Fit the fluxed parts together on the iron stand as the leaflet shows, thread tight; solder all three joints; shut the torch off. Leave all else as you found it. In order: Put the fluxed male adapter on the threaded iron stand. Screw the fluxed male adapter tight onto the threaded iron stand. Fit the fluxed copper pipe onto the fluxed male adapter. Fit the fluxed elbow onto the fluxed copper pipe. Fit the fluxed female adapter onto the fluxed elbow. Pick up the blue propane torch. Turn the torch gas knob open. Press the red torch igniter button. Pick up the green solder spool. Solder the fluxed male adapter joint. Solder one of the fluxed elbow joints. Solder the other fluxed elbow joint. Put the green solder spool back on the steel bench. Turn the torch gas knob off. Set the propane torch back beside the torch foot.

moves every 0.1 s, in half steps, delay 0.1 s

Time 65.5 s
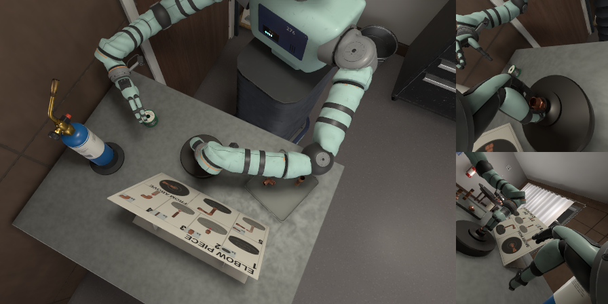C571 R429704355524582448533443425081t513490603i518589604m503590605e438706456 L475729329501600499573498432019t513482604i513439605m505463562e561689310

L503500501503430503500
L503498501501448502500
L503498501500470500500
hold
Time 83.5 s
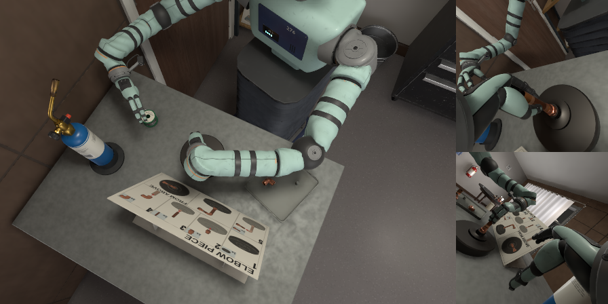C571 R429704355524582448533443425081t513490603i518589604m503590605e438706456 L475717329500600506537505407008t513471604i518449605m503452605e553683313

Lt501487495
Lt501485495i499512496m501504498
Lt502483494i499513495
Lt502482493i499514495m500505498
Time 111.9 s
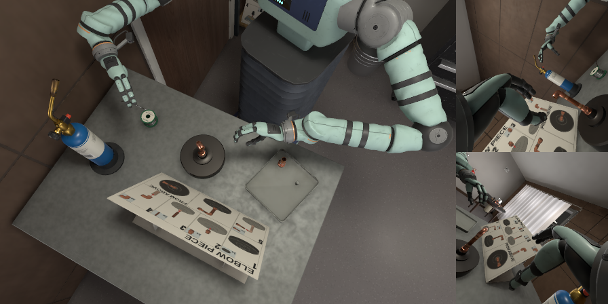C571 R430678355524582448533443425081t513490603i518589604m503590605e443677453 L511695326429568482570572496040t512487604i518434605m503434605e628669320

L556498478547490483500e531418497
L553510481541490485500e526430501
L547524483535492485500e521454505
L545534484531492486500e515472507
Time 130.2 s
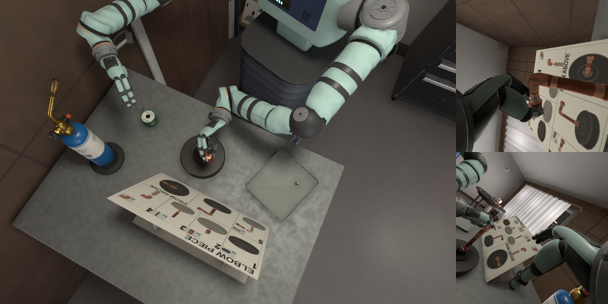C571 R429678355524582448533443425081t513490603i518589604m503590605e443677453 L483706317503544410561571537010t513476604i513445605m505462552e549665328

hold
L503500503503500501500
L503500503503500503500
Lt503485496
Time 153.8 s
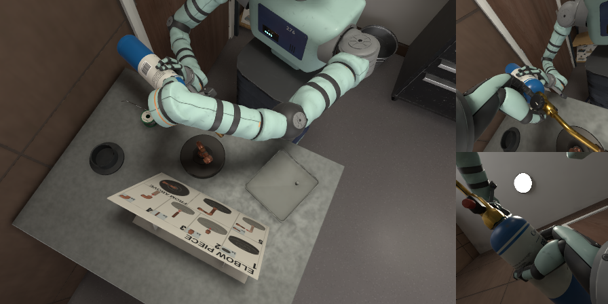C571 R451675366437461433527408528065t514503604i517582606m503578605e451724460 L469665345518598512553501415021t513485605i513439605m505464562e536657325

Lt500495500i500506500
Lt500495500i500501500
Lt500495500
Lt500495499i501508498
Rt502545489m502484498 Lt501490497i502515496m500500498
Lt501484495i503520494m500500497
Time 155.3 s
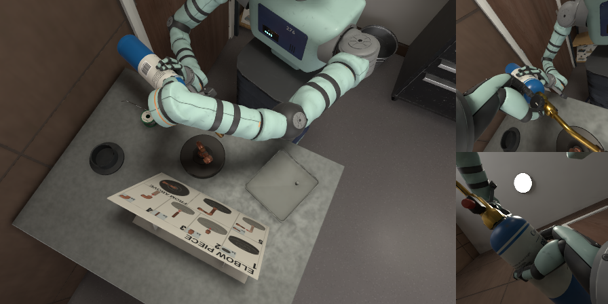C571 R451675366437461433527408528065t514503604i517582606m504578605e451724460 L469665345517598512553501415013t513479604i513444605m506463555e536657325

Lm500499498
Rt501545490
L504496501497490499500
L504496501492458495500
L507496502486428492500
L507496502486416490500e539502467
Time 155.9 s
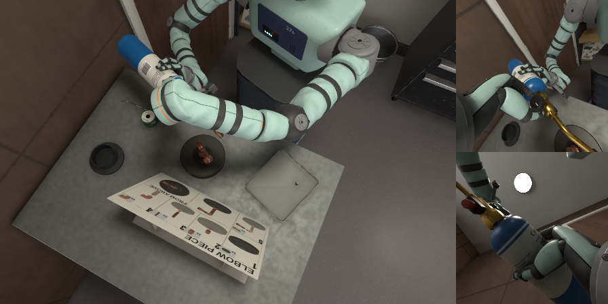C571 R450675366437461433527408528065t513503604i517582606m504578605e451724460 L469665345518598512565497424013t512479604i513444605m506462553e538657323

Re494496496 L507496502486416490500
L505496502486416490500t503483496i502516495
L503496503484416491500
L503496503484416491500
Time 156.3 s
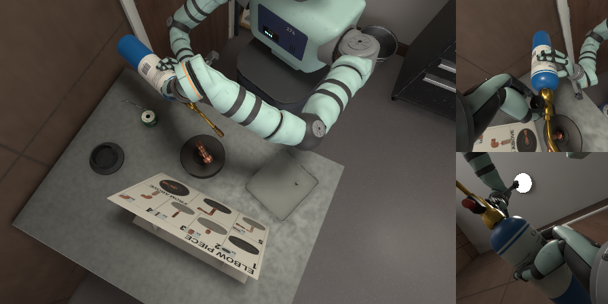C571 R451675366437461433527408528065t513503604i517582606m504578605e451724460 L469665345518598512597485479014t512480605i513445605m506462553e546654317

L503496503486416490500
L503496503486416490500
L503496503486416490500e484434542
L503494503486416490500t505482495
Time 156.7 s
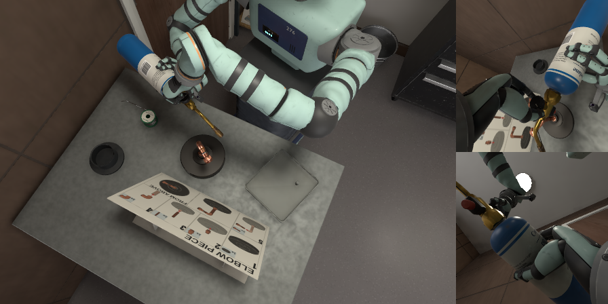C571 R450675366437461433527408528065t512503604i517582606m504578605e451724460 L469666345518598512587479544014t511480605i513445605m506462553e548639320

L503494503483416489500
L504496505483416489500
L504494505486426492500
L503494503492458496500
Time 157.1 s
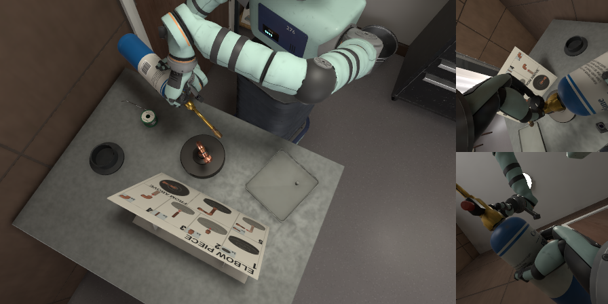C571 R450675366437461433527408528065t511503604i517582606m504578605e451724460 L469665345518598512541482589014t512480605i513445605m506462553e542624335

hold
hold
hold
Lt502489497i501511497
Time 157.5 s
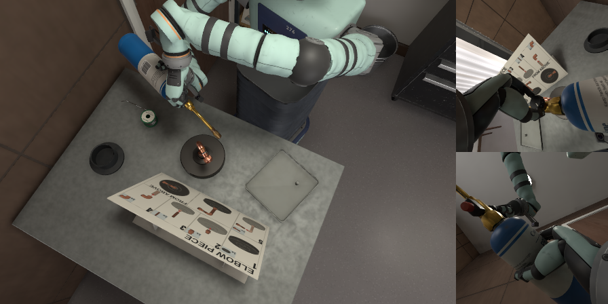C571 R450675366437461433526408528065t511503604i517582606m504578605e451724460 L469665345517598512523485596014t513480605i513444605m506462553e540621340

Rt504545490m501484499 Lt500497500i500503500
Lt500501500i500499500
Lt500502500
Lt501502500i501499500
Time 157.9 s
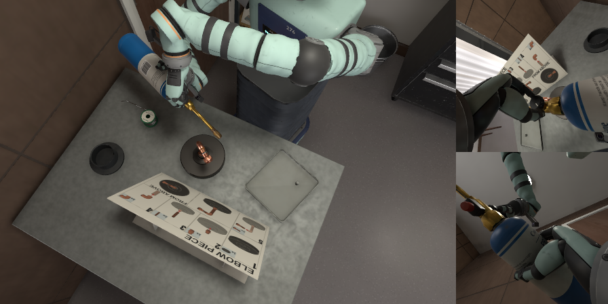C571 R450675366437461433527408528065t512503604i517582606m504578606e451724460 L469665345517598512523485596016t512481605i512443606m506462553e540621340

Lt501503500i501498500
Lt500506500i500493500m500501502
Lt500510500i500488500m500500505
Lt500514500i500485500m500500505
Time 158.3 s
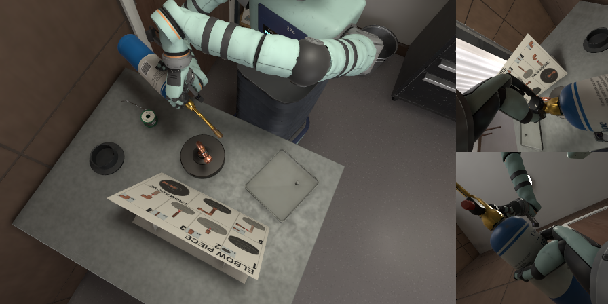C571 R451675366437461433527408528065t512503604i517582606m504578606e451724460 L469665345517598512524484596021t513484605i513439606m506463554e540621340

Lt500516500i500484500m500500505
Lt500517499i500483499m500501504
Lt500514498i500486497m500501503
Li500492498m500500502
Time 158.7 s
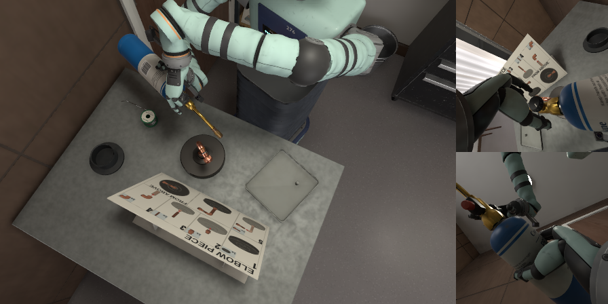C571 R450675366437461433527408528065t512503604i517582606m504578606e451724460 L469665345517598512524484596049t512503605i513419606m506463560e540621340

hold
hold
hold
hold
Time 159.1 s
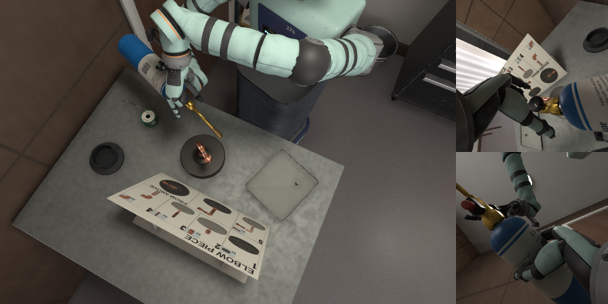C571 R450675366437461433527408528065t512503604i517582606m504578606e451724460 L469665345517598512524484596061t512511603i513411604m506463562e540621340

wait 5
L505496502500506500500
L505490502501522504500
L507482502503540509500e520522456
L509478501504554511500e527536441
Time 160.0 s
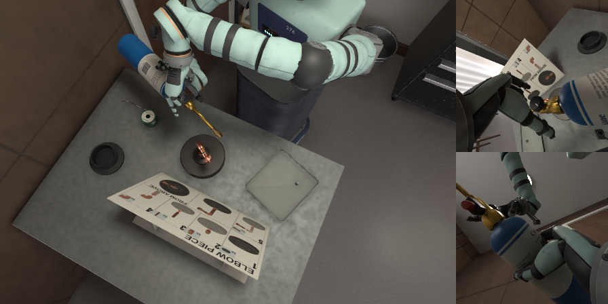C571 R450675366437461433527408528065t512503604i517582606m504578606e451724460 L469664345517598511535484592061t512511603i513411604m506463562e541621338

L511478502501562515500
L517482505496560523500
L522490509486550533500
L528502513475534543500
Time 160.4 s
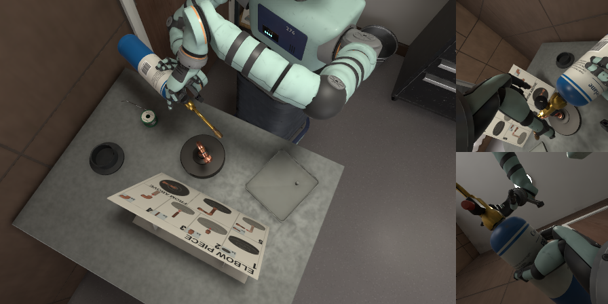C571 R450675366437461433527408528065t513503604i517582606m504578606e451724460 L471661345505600503573494568061t512511603i513411604m506463562e549629325

L534512517468522552500
L537518519466518557500
L536520517466516557500e532558460
L531520516466516557500
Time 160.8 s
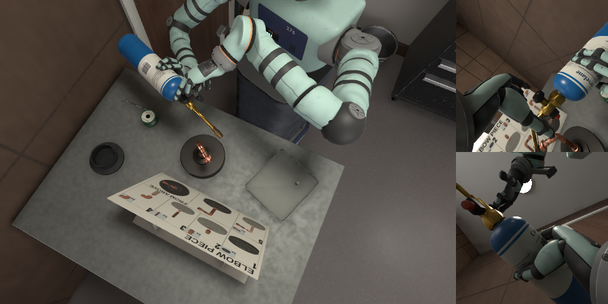C571 R451675366437461433527408528065t513503604i517582606m504578606e451724460 L476664348464591481577541549061t512511603i513411604m506463562e560637314

R502494499 L526522514466512559500
L514526508466506559500
L504528505467500561500e480594492
Rt504545489m500484498 L501528502469498560500e480586499
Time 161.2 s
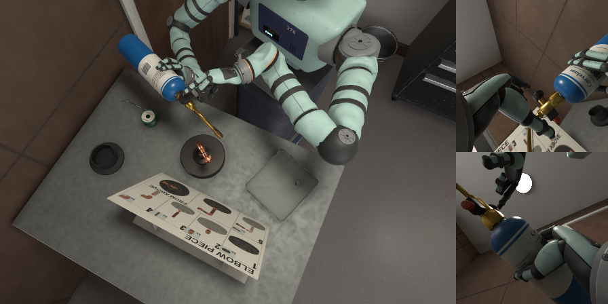C571 R451675366437461433527408528065t513503604i517582606m504578606e451724460 L479668349427559465552581528061t512511603i513411604m506463562e563654308

L496524501473498555500e481570505
L489520498480498539500e481542507
L480516492487498522500
L474510486
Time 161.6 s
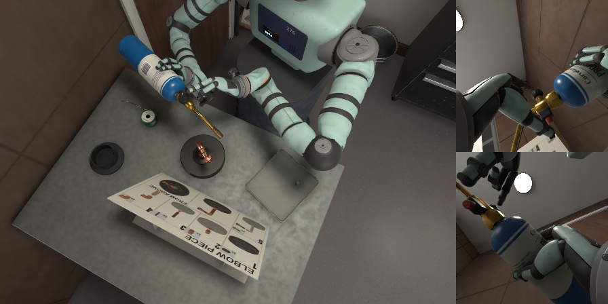C571 R451675366437461433527408528065t514503604i517582606m503578606e451724460 L476672349413524457520597513061t512511603i513411604m506463562e558669308

L476504487499500503500
L489500493
L499498498
hold
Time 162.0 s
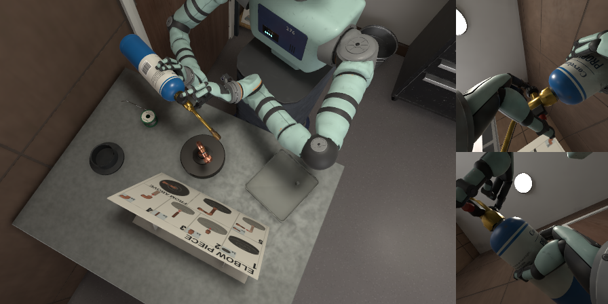C571 R450675366437461433527408528064t513503604i517582606m503578606e451724460 L472673346412521457517598512062t512511603i513410603m506463562e557669309

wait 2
Lt500496501
Lt500488501
Lt500486502i500502501
Lt500492502i500508503m500500499
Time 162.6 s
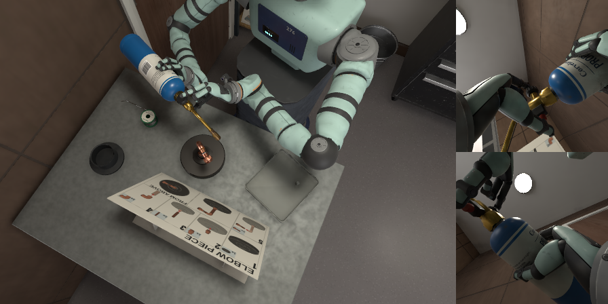C571 R450675366437461433527408528064t513503604i517582606m503578606e451724460 L472673346412521457518598512057t513506604i513410603m506463562e557669309

hold
Lt500496501i500510503m500500498
Lt500493500i500507502
Lt500492500i500507502m500500498
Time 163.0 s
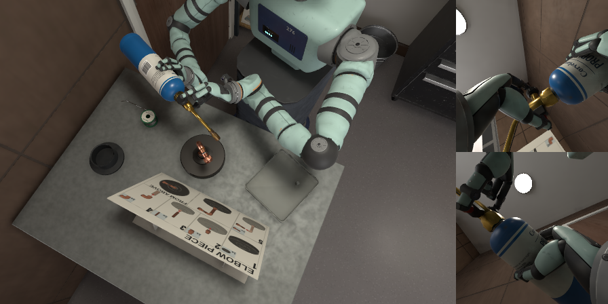C571 R450675366437461433527408528064t512503604i517582606m503578606e451724460 L472673346412521457518598512049t513500606i512414605m506463561e557669309

Lt500491500i501508502
Lt500491500i501509502
Lt500490500i501510502m500500499
Lt500489501i501511503
Lt499488501i500512503m500500499
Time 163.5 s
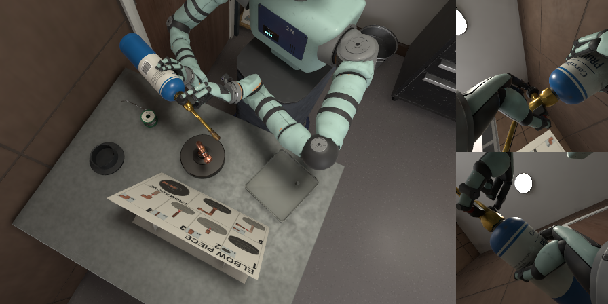C571 R450675366437461433527408528064t512503604i517582606m503578606e451724460 L472673346412521457517598512047t513498605i513415605m506463559e557669309

hold
Lt500486500i500515503m500500499
Lt500484500i501516503m500500499
Lt500482500i501517503m500500499
hold
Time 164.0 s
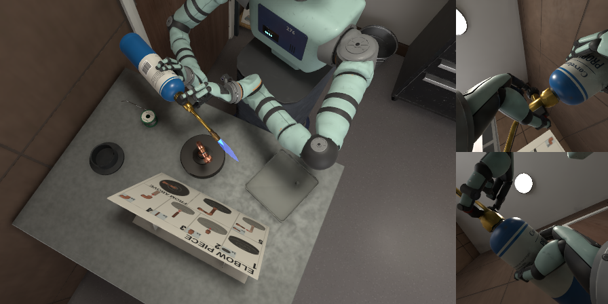C571 R450675366437461433527408528064t512503604i518582606m503578606e451724460 L472673346412521457517598512045t513498605i512416605m506463557e557669309

Lt500481499i501519503m500500499
Lt500479499i501520503
hold
Lt500477498i501521502m500500499
Lt500476498i502522502
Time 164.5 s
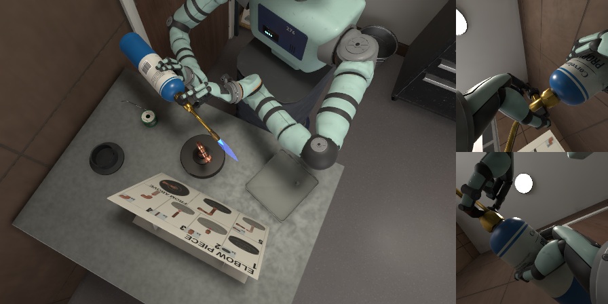C571 R450675366437461433527408527064t511503604i518582606m503578606e451724460 L472673346412521457517598512044t513497605i512417606m506463556e557669309

Lt500475498i502523502m500500499
Lt500475498i501524502m500499499
Lt500474497i501525502
Rt506545489m501484498 Lt500473497i501527502m500500499
Lt500474498i501525502m500500499
Lt500488500i501511502
Lt501500500i501500500m500500501
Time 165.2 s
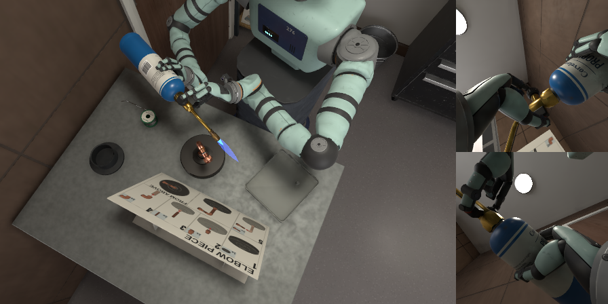C571 R450675366437461433527408528064t512503604i518582606m503578606e451724460 L472673346412521457517598512043t513496605i512418606m506463554e557669309

Lt500501500i500499500m500500501
Li500501500
Lt500500501i500501501
Lt500501501
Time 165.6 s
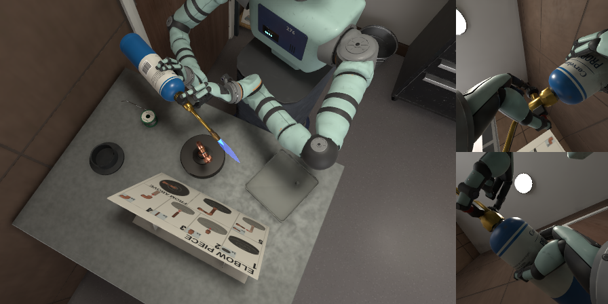C571 R450675366437461433527408528064t512503604i518582606m503578606e451724460 L472673346412521457518598512050t512500605i512413604m506463555e557669309

Lt501509498i501500500m500501503
Lt501510497i500499500m500500505
Lm500500505
Lt500504499i500498499m500500504
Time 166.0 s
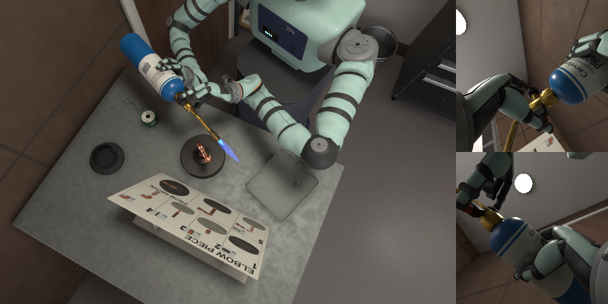C571 R450675366437461433527408528064t512503604i518582606m503578606e451724460 L472673346412521457518598512057t513507604i513412604m506463558e557669309

hold
hold
Lm500500501
hold
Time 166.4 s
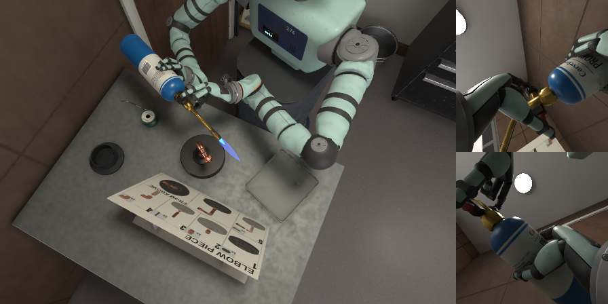C571 R451675366437461433527408528064t514503604i517582606m503578606e451724460 L472673346412521457518598512062t513511603i513410603m506463561e557669309

Li500501501
hold
hold
Li501502501
Li501503501
Li500503501
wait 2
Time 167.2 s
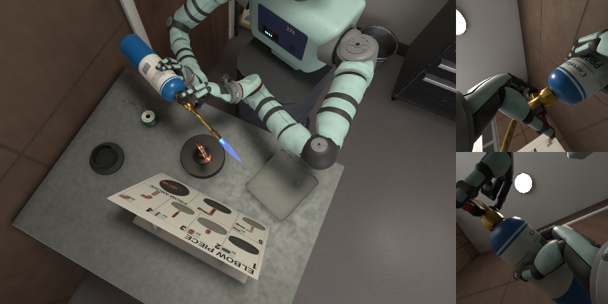C571 R450675366437461433527408528064t514503604i517582606m503578606e451724460 L472673346412521457518598512061t513511603i513411604m506463562e557669309

hold
Li500502500
L515494507
Rt503545489 L531490516e506502498
L539488520e508504497
L537488519i500499500e509508497
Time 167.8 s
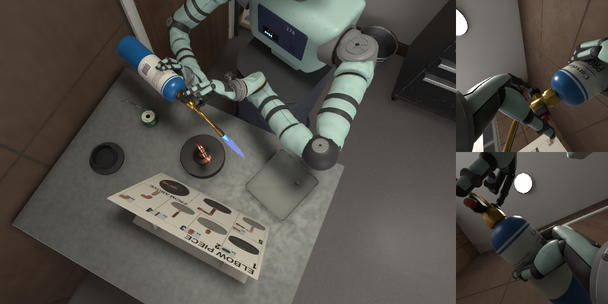C571 R451675366437461433527408528064t515503604i517582606m503577606e451724460 L476672348412521457518598512060t513511603i513413604m506463562e558670309

R503492501500500500500t500545489m501485498 L524492513i500498500e506506498
L511494507e502502499
R488490485502498499500
R472486465504494499500
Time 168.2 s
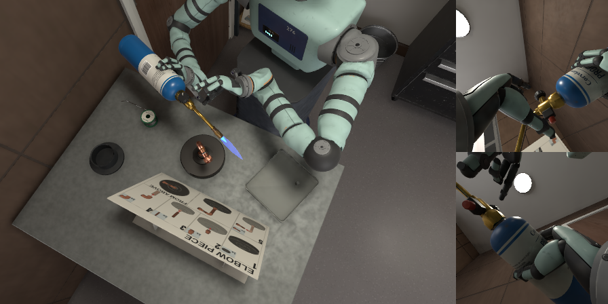C571 R450675366437461433526408528064t513503604i517582606m503578606e451724460 L480671350412521457518598512061t513511603i513411604m506463562e559671308

R458482449504492499500e472466463
R451480441505492496500e470458458
R448478438505490496500e471456455
R448476440506490498500e473456456
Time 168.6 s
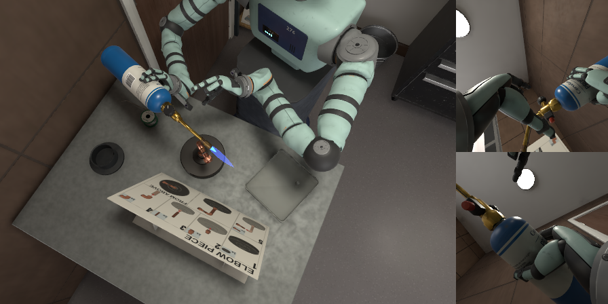C571 R440673354441464428523407528064t513503604i517582606m503578606e446718453 L479671350412521457518598512061t513511603i513411604m506463562e559671308

R448476440508490497500e477456455
R448472440507490495500e481454454 L505496502
R450464444505490496500e481452454
R450454446506490498500e484448455
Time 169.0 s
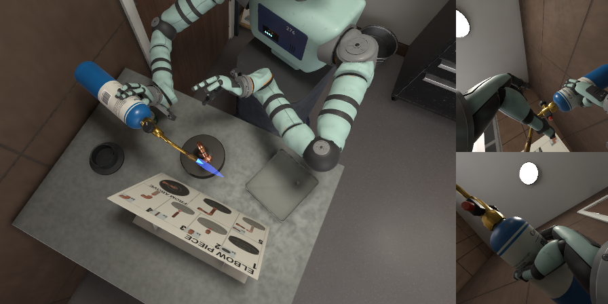C571 R427669339446468423519405526064t513503604i517582606m503578606e441709443 L480672350412521457518598512061t513511603i513411604m506463562e559671308

R452446451508492497500e485444459
R454436457505492496500e487442460
R456432461505492496500e491442458
R456432461506492498500e496440459
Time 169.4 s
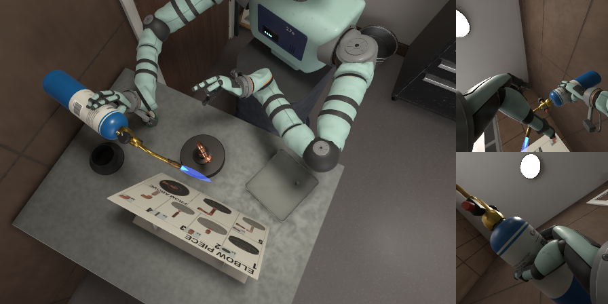C571 R416658328451471418515404525064t513503604i517582606m503578606e438697433 L480672350412521457518598512061t513511603i513411604m506463562e559671308

R464438466506492498500e499446462
R473450474e503456467
R484464487502498499500
hold
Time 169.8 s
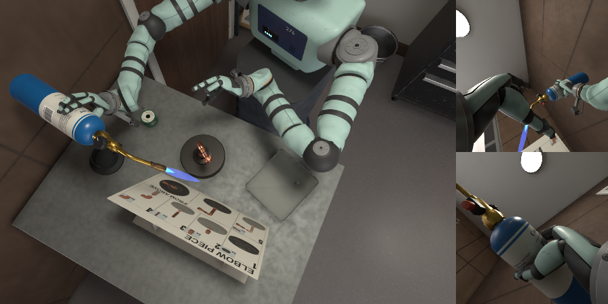C571 R408648320454474415513404523064t513503604i517582606m503578606e437686425 L480672350412521457518598512061t513511603i513411604m506463562e559671308

R503490503502500499500
hold
hold
hold
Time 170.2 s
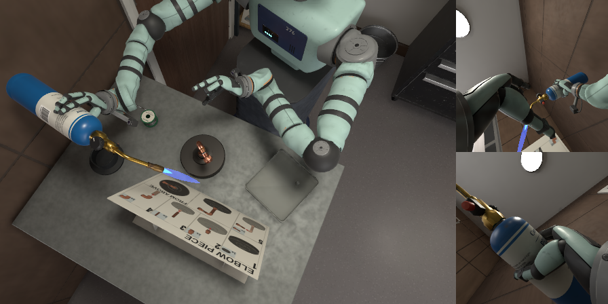C571 R407648320454475415512403523064t513503604i517582606m503578606e437685425 L480672350412521457518598512061t513511603i513411604m506463562e559671308

hold
Li501500500m499500506
Li503500500m498494522
Li504500500m498473538
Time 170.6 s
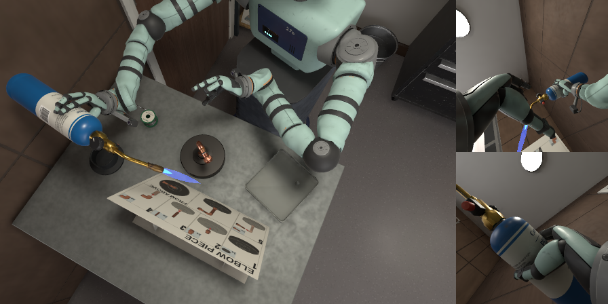C571 R407648320454475415512403522064t513503604i517582606m503578606e437685425 L480672350412521457518598512061t513511603i514411604m505464566e559671308

Lm498453534
Lm498459520
Lm501472504
Lm501487499
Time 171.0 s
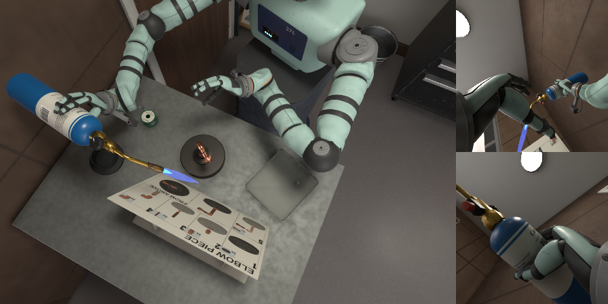C571 R407648320454475415512403523064t513503604i517582606m503578606e437685425 L480672350412521457518598512081t513511603i517411604m502419606e559671308

Lm501494499
L501500504504500499500t500496501i501504502m501503500
L490508508514498493500t500495501i500508502m500503500
L478516510526496489500t500497501i500504501m500501500
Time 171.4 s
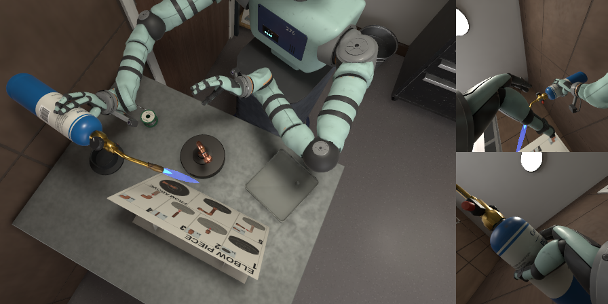C571 R407648320454475415512403523064t513503604i517582606m503578606e437685425 L479672350413524457519597515081t513509604i518413605m503413605e559672308

L469526514534496483500t500498501m500501500e469536520
L463532516542496480500e466536523
L461532516546496479500t500499500e467540527
L461532516545496477500m500501500e470538528
